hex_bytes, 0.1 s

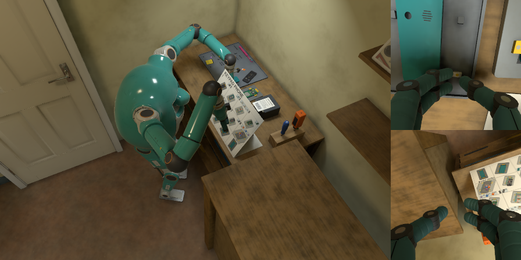R 99 1039 757, 26 97 -1, -12 4 99, 22, tips 0 -20 145, 12 19 146, -12 19 147. L 170 1432 1362, -1 100 0, 43 1 -90, 8, tips 0 13 145, 12 -12 147, -12 -12 147. Base. Camera 2275, -2 82 58, 100 3 0

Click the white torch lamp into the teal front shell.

800800800800800800D2E800800800800800800800800800800800800800800800EEB800800800800800800800800800800800800
